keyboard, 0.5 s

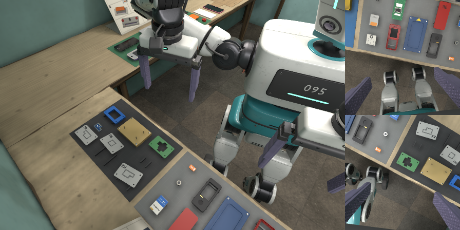R -10 394 405, 0 100 0, -92 0 38, 128. L 263 396 156, 0 100 0, -92 0 38, 128. Base. Camera 681, 0 78 62, 100 0 0

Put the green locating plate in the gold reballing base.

R> a3 f21 s3 e1 x22 B 0 0 -0.1
